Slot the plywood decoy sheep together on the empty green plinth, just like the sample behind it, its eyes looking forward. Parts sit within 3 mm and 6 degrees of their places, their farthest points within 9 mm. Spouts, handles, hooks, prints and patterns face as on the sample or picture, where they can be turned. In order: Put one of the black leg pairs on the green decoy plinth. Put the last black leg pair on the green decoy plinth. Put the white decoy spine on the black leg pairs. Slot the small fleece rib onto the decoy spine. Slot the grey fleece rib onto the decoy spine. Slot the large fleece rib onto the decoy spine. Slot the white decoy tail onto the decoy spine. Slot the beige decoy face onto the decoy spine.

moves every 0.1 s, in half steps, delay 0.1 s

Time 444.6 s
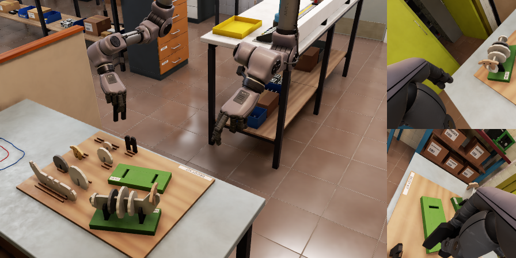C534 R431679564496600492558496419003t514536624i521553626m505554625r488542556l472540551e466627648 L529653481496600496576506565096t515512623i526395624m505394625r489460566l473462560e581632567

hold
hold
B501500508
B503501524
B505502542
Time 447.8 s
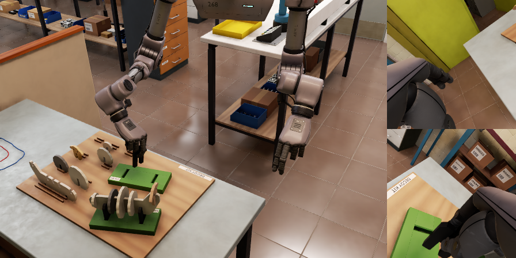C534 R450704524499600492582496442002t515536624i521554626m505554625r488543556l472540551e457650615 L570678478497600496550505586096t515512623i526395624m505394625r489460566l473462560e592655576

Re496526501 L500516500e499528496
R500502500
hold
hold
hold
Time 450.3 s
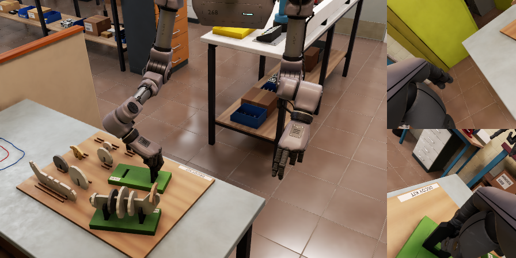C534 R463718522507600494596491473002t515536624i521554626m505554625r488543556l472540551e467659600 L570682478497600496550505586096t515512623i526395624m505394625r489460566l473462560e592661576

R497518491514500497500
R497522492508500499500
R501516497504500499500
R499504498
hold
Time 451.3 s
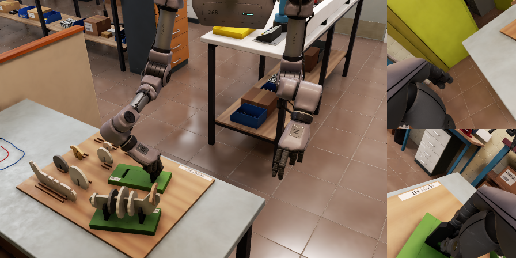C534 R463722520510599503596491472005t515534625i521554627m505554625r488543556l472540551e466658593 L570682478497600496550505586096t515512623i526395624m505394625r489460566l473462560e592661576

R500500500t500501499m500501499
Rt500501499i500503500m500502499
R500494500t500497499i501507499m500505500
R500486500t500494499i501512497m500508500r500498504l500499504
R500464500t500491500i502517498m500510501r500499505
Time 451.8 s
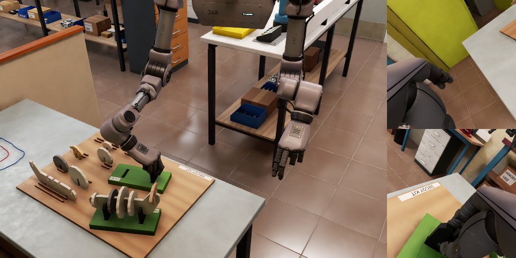C534 R463721520510599503596491472011t515532624i521556627m505558625r488543556l472540551e466658593 L570682478497600496550505586096t515512623i526395624m505394625r489460566l473462560e592661576

R499448503500502500500i501512499m500510500r500499505l500499504
R491444512500514500500t500497501m500506501r500499506l500499504
R486454524500528500500i500500501m500503500l500499504
R480468537500536500500r500499504l500499503
R477484542500538500500i500499500l500499502
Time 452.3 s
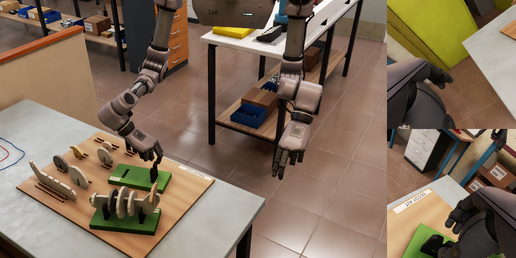C534 R461708523510600501591491459030t515524625i523570625m505569625r489540565l473539558e463658602 L570682478497600496550505586096t515512623i526395624m505394625r489460566l473462560e592661576

R475494543498538501500
R475498543498538501500
R475500543498540501500
R477502542499540503500
R475504543501540502500
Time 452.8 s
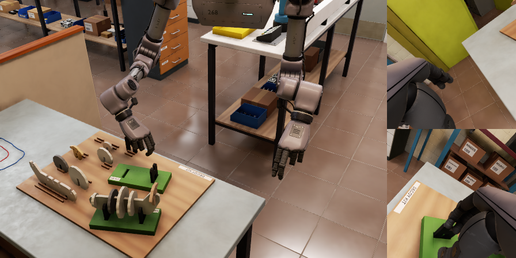C534 R454707535509600497570492429030t515524625i522569625m505569625r489540566l473538559e454653626 L570682478497600496550505586096t515512623i526395624m505394625r489460566l473462560e592661576

R475504541500538500500
R475504543499538503500
R475504543499538503500
R477506542501540502500
R477504541501540502500
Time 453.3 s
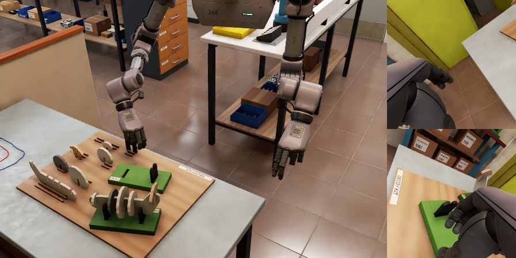C534 R447708546506600494540492409030t515524625i522569625m505569625r489540566l473538559e450643646 L570682478497600496550505586096t515512623i526395624m505394625r489460566l473462560e592661576

R477504542501538502500
R475506543501538502500
R475506543501540502500
R475506543501540502500
R475506543501540504500
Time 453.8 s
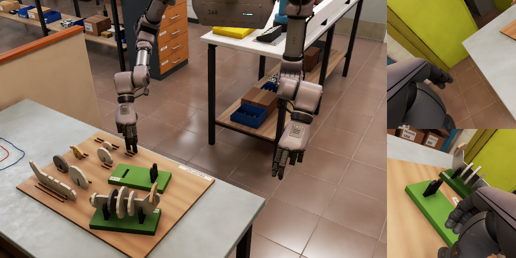C534 R441709558503600494505493400030t515524625i522569625m505569625r489540566l473538559e452635658 L570682478497600496550505586096t515512623i526395624m505394625r489460566l473462560e592661576

R475506543501540504500
R477504542501540502500
R478504540501538502500
R480506533501532502500
R485504523501524502500
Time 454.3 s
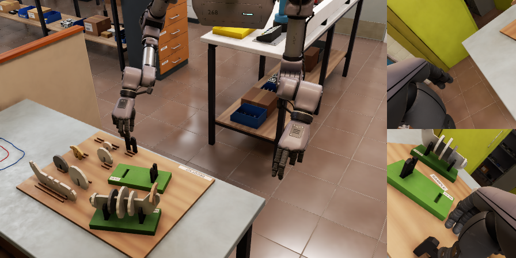C534 R434710569499600494470494405030t515524625i522569625m505569625r489540566l473538559e458630667 L570682478497600496550505586096t515512623i526395624m505394625r489460566l473462560e592661576

R492502514
R497500503500504500500
R500500500
hold
R502502499t500503499i500499500m500499500
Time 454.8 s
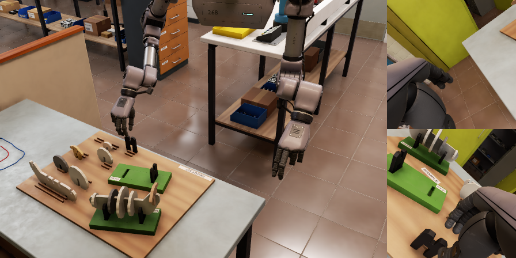C534 R433710571498600495462494408030t515524625i522569625m505569625r489540566l473538559e459629668 L570682478497600496550505586096t515512623i526395624m505394625r489460566l473462560e592661576

R507510491500498500500t500506499i500496500m500495500
R511520483t500506500
R510534486500498500500i500496500m500495500
R504546494t500503500i500496500m500495500
R500546500t500504500i500496500m500495500
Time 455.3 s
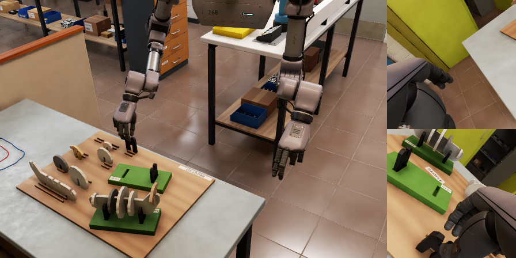C534 R435716569498600495464494407019t515530624i522565625m505564625r489540566l473538559e464634665 L570682478497600496550505586096t515512623i526395624m505394625r489460566l473462560e592661576

R500536500t500504500i500496500m500495500
R498522501t500504500i500496500m500495500
R500508500t500504500i500496500m500495500
Rt500505500i500496500m500495500
Rt500501500i500496500m500497500
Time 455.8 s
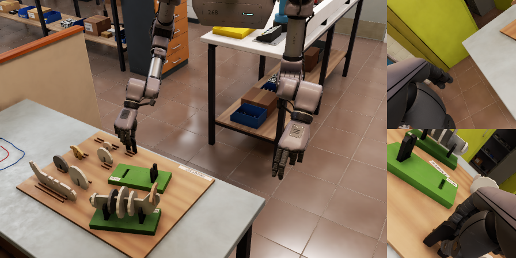C534 R435723569498600495464494407007t515535625i521559625m505556626r489540566l473538559e469639662 L570682478497600496550505586096t515512623i526395624m505394625r489460566l473462560e592661576

Rt500502500i500499500m500499500
Rt502516494i499494497m500493496r500500499l500500499
Rt504530486i499487494m500487492r500500497l500500497
Rt505538479i499482492m500482489
R500496500t505536480r500500497
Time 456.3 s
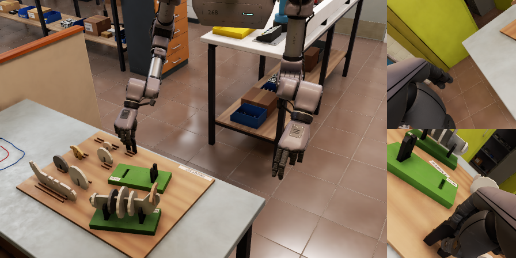C534 R435723569498600495464494407003t515538624i521558625m505555625r489540564l473538557e469639662 L570682478497600496550505586096t515512623i526395624m505394625r489460566l473462560e592661576

R499480498500504500500t505535481i498481492m500481489r500500497l500500498
R500462496500510500500l500500498
R501460485499520498500r500500497l500500498
R500468470499530498500r500501497l500501498
R501474461499536498500
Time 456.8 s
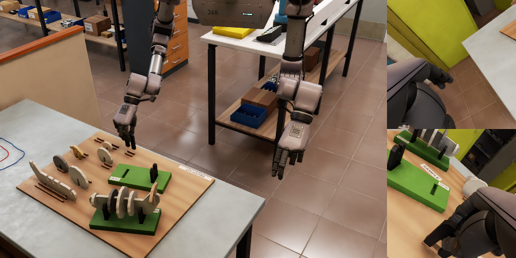C534 R434716567498600495454494411003t515539624i521557625m505555625r489540560l473538554e468638663 L570682479497600496550505586096t515512623i526395624m505394625r489460566l473462560e592661576

R500480460497538499500r500501497l500501498
R499486462497538499500
R499490462499538498500
R500492460499536498500r500501499l500501499
R500492460497536499500
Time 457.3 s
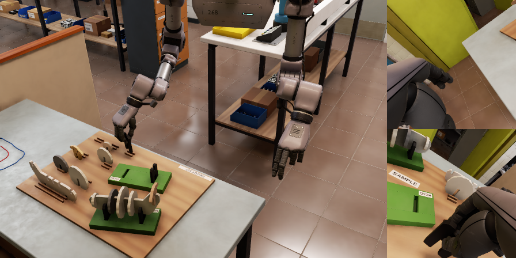C534 R434711556498600494426495433003t515539624i521557625m505555625r488541556l473539552e480648652 L570682478497600496550505586096t515512623i526395624m505394625r489460566l473462560e592661576

R500494460497538499500
R500494460497538499500
R500494460497536499500
R498496460497536499500
R499498462498536501500
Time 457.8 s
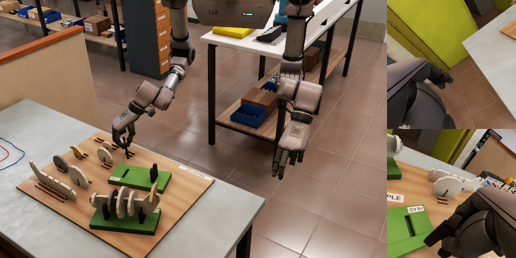C534 R434709545497600492407494463003t515539624i521557625m505555625r488542556l472540551e490656635 L570682478498600496550505586096t515512623i526395624m505394625r489460566l473462560e592661576

R501498461498536501500
R501500461497536499500
R500502460497538499500
R498508460498538501500
R501514461498536501500
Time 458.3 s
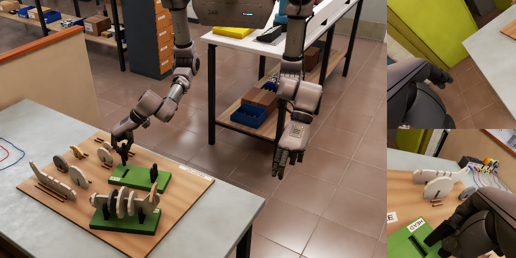C534 R434710535495599491400494497003t515539624i521557625m505555625r488542556l472540551e495660617 L570682478497600496550505586096t515512623i526395624m505394625r489460566l473462560e592661576

R501520474498526501500
R500524487500518500500
R499518496
R499506498500502500500
hold
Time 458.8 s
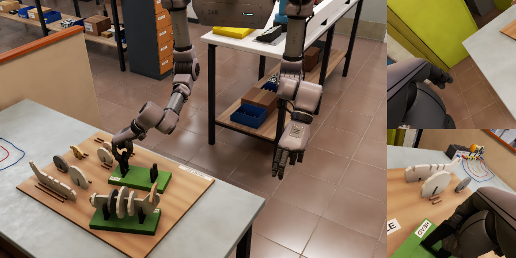C534 R434714530493599492401494515003t515539624i521557625m505555625r488542556l472540551e494660605 L570682478497600496550505586096t515512623i526395624m505394625r489460566l473462560e592661576

hold
R502508499498500505500
R503516497496500508500
R504518499
R502512499
R501506502501500502500
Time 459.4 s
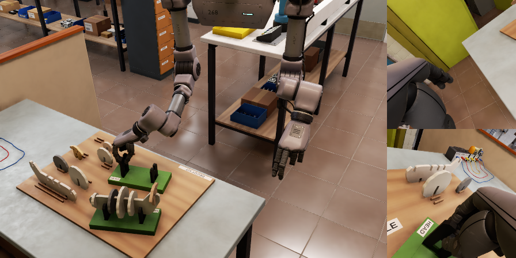C534 R434717529489599490402491516003t515539624i521557625m505555625r488542556l472540551e495660605 L570682478497600496550505586096t515512623i526395624m505394625r489460566l473462560e592661576

R501504504503500501500
R500508500509500497500
R497512492515500494500
R497518491513500495500t504534482i498480491r500501500l500501499
R498520494509500497500
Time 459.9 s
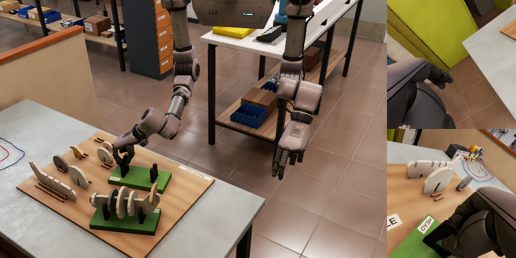C534 R434719529491599496401491515003t515539624i521557625m505555625r488542556l472540551e494660602 L570682478497600496550505586096t515512623i526395624m505394625r489460566l473462560e592661576

R499514498
hold
hold
R500500500t503527488i499485494m500486493
Rt501509497i500495498m500495498
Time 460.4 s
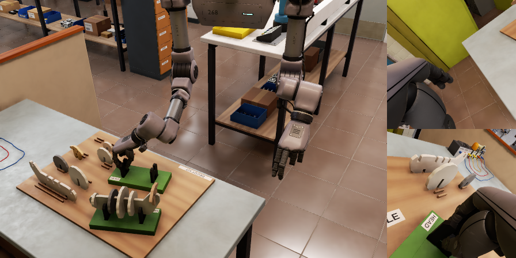C534 R434722528492600500401492515003t514538624i521557625m505555625r488543556l472541551e493660599 L570682478497600496550505586096t515512623i526395624m505394625r489460566l473462560e592661576

Rt500499500i500501500m500501500
hold
R500500500i500501500
R500498500t500500499i500501500m500501500
R500494500t500498500i500503500m500503500
R500486500t500493500i501507500m500508500r500499503l500499502
R500466500t500489500i501509500m500510499r500498506l500499504
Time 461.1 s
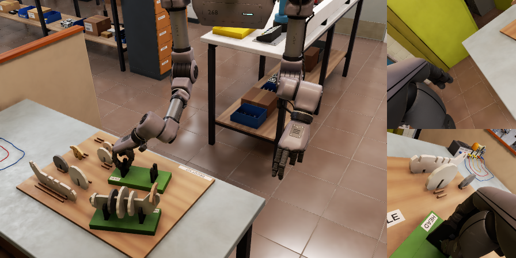C534 R434721528492600500401492515010t514535624i522561625m505559626r488543556l472541551e493660599 L570682478497600496550505586096t515512623i526395624m505394625r489460566l473462560e592661576

R496448500500498500500i501508500m500509500r500497507l500499504
R479440495500488500500r500498506l500499505
R457442492500476500500i500501500r500499504l500499504
R438458489500468500500r500500503l500499504
R427476486502462499500l500499503
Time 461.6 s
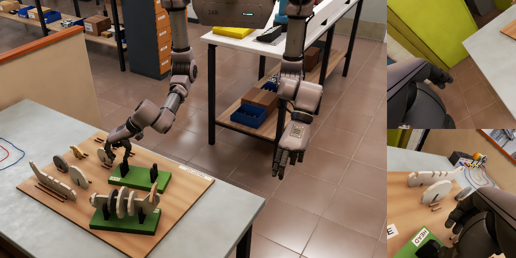C534 R430708527492600499400492506029t514525624i523570625m505569625r489540564l473539557e490661602 L570682478497600496550505586096t515512623i526395624m505394625r489460566l473462560e592661576

R424488485502462499500t501500501
R424492483500462500500
R424496485500462500500
R424498485500462500500
R424498485499464498500
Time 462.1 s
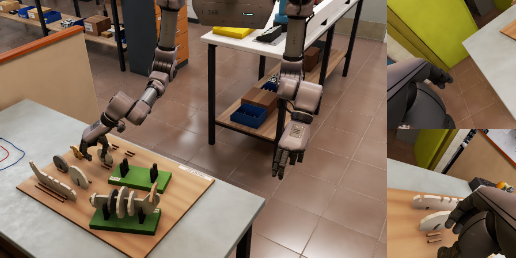C534 R409705523494600498405493470029t515525625i522569625m505569625r489540566l473538560e469660607 L570682478497600496550505586096t515512623i526395624m505394625r489460566l473462560e592661576

R424500483499462498500
R424500485500462500500
R424502485500462500500
R424506485500462500500
R422510484500462500500
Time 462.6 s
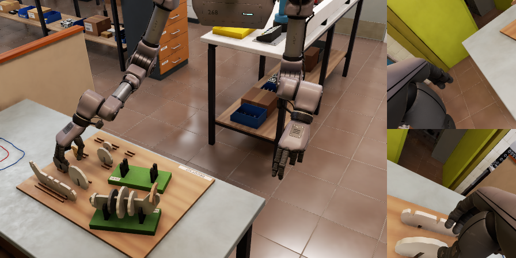C534 R389705519496600497421495439029t515525625i522569625m505569625r489540566l473538560e449653608 L570682478497600496550505586096t515512623i526395624m505394625r489460566l473462560e592661576

R426518484500462500500
R431526487500464500500
R447536490500470500500
R470538494500480500500
R489528498500488500500
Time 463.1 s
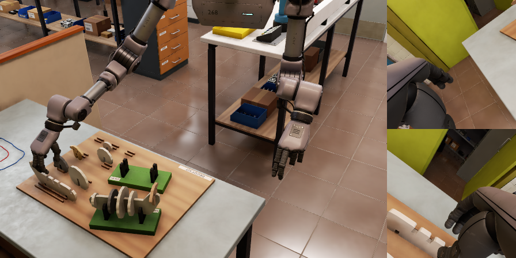C534 R370711515497600496445495416029t515525625i522569625m505569625r489540566l473538560e436645598 L570682478497600496550505586096t515512623i526395624m505394625r489460566l473462560e592661576

hold
R500502500
hold
hold
R505508492t500503500i500498500m500498500
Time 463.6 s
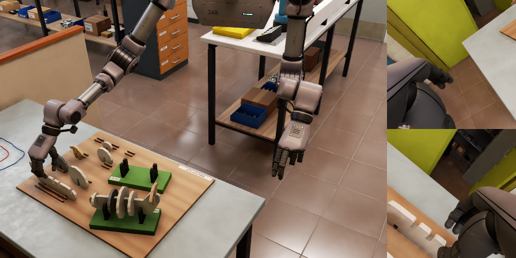C534 R369714515498600496450495414029t515525625i522569625m505569625r489540566l473538560e435644594 L570682478497600496550505586096t515512623i526395624m505394625r489460566l473462560e592661576

R508520486498502501500t500506500i500495500m500495500
R509534488m500494500
R505544496t500506500i500495500m500494500
R500540500t500505500i500495500m500494500
R500532500t500505500i500495500m500494500
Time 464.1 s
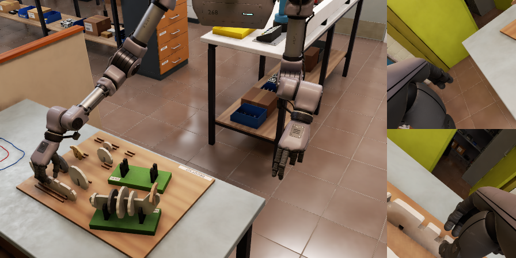C534 R370721513497600495449494414018t515531625i522564625m505563626r489540566l473538560e437644589 L570682478497600496550505586096t515512623i526395624m505394625r489460566l473462560e592661576

R500518500t500505500i500495500m500494500
Rt500506500i500495500m500494500
Rt500506500i500495500m500494500
Rt500501499i499494500m500499499
Rt501510496i500496498m500495497
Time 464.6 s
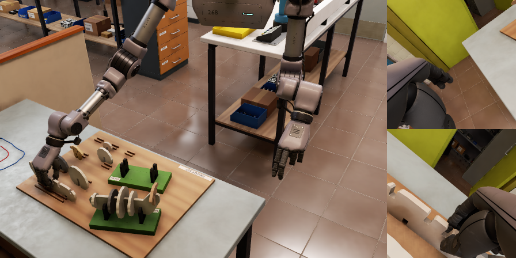C534 R370725513497600495449494414006t515536626i521558626m505556627r489540566l473538560e438643584 L570682478497600496550505586096t515512623i526395624m505394625r489460566l473462560e592661576

Rt503525489i499490495m500488493r500500497l500500498
R500502500t505538481i499484492m500483491
Rt505539479i498481491m500481489r500500497l500500497
Rr500500497
R500496500l500500498
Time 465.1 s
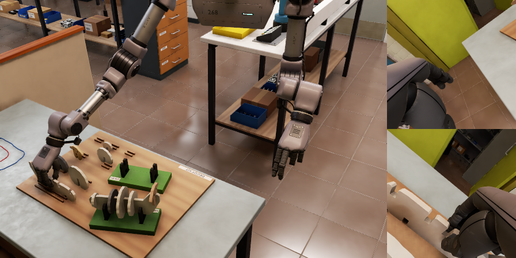C534 R370725513497600495449494414003t515538624i521556625m505555625r489540563l473538558e438643584 L570682478497600496550505586096t515512623i526395624m505394625r489460566l473462560e592661576

R500476500r500500497l500500498
R500452500500498500500r500500497l500500498
R507426502500496500500
R520410503500494500500t506537480r500501497l500501498
R539408507500492500500
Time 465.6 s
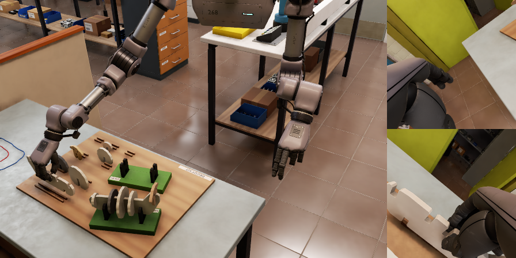C534 R371713513497600495451494413002t515538624i521557625m505555625r489540559l473538554e436645597 L570682478497600496550505586096t515512623i526395624m505394625r489460566l473462560e592661576

R555420510499492498500
R574438511499490498500r500501499l500501498
R588456513499488498500
R595474516499488498500
R602486516499488498500
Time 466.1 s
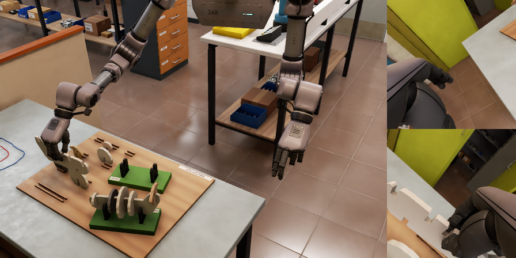C534 R387697515497600495458494410002t515538624i521557625m505555625r488542556l472540552e436645612 L570682478497600496550505586096t515512623i526395624m505394625r489460566l473462560e592661576

R604496515499490498500
R604498515500488500500
R602500516500488500500
R602500516499488498500
R604502515499488498500
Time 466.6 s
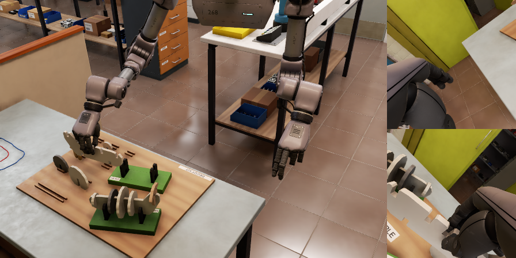C534 R414695520497600494467493406002t515538624i521557625m505555625r488542556l472540551e449651623 L570682478497600496550505586096t515512623i526395624m505394625r489460566l473462560e592661576

R599504515499488498500
R599510515499488498500
R593518515500490500500
R565528510500492500500
R539534507
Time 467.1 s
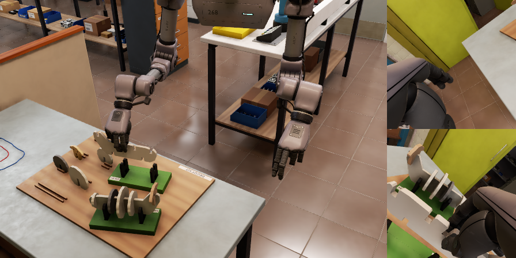C534 R441697524498600493477493403002t515538624i521557625m505555625r488542556l472540551e475658627 L570682478498600496550505586096t515512623i526395624m505394625r489460566l473462560e592661576

R514522503
hold
hold
hold
R500510500500498500500
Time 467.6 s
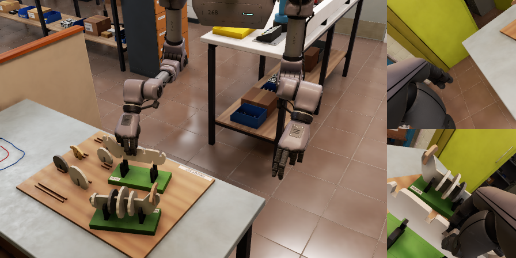C534 R446701525498600493479493402002t515538624i521557625m505555625r488542556l472540551e482658627 L570682478497600496550505586096t515512623i526395624m505394625r489460566l473462560e592661576

R500520500498498501500
R500526500
R501528502
R501528502
R501528502
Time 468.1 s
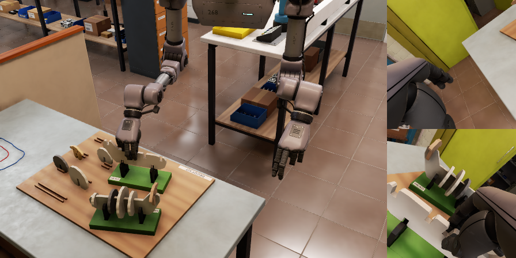C534 R446707525498600492480492402002t515538624i521557625m505555625r488542556l472540551e482658627 L570682478497600496550505586096t515512623i526395624m505394625r489460566l473462560e592661576

R502520506
R503510508
R503506508
R500506504
R498512501
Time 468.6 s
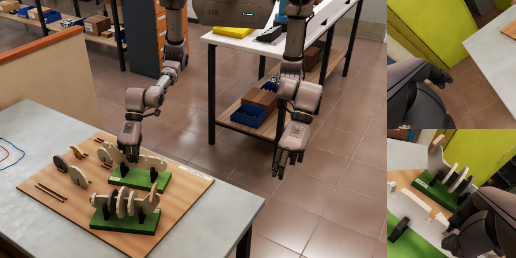C534 R446710526498600492480491402002t515539624i521557625m505555625r488542556l472540551e483658628 L570682478497600496550505586096t515512623i526395624m505394625r489460566l473462560e592661576

R499520496
R497526499
R498524501
hold
R503508501
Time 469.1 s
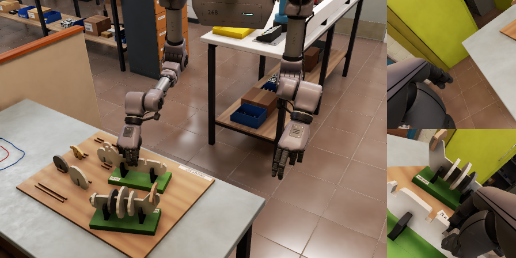C534 R446714525498600492480492402002t515538624i521556625m505555625r488542556l472540551e483659626 L570682478497600496550505586096t515512623i526395624m505394625r489460566l473462560e592661576

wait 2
R502504499t503520492i499490496m500490495
R500500500t501500500i500499500m500499500
R500498500t500499500i500501500m500501500
hold
Rt500500499i500501499m500501499
Ri500501500
R500494500t500496500i500505500m500505500
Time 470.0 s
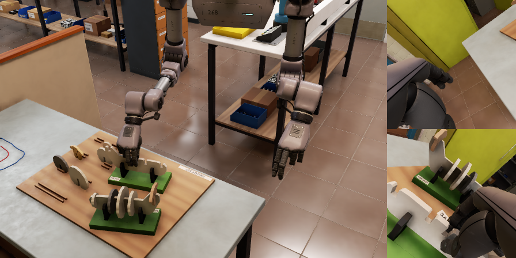C534 R446714525498600492480492402008t515536624i521559625m505557625r488542556l472540551e482659626 L570682478497600496550505586096t515512623i526395624m505394625r489460566l473462560e592661576

R500486500t500491500i501509500m500509500r500499505l500499504
R500468500t500491500r500498506l501498505
R500454504t500495500i500504500r500498507l501498506
R497452531500504500500r500499505l500499504
R495458562500510500500r500500504l500500503
